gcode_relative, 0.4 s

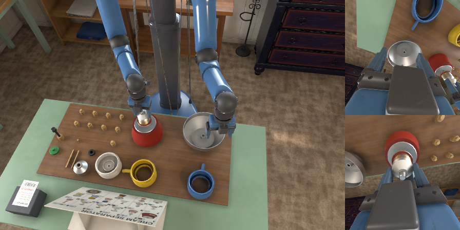R 448 -1 203, 0 0 -100, 0 -100 0, 57. L 541 360 270, 0 0 -100, 24 -97 0, 83. Base. Camera 1067 293 1197, -53 -13 -84, -18 98 -4

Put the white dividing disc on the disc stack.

T1 G91 G1 X0.1 Y-0.4 Z-11.4 A0.0 B0.0 C0.0 S47.0
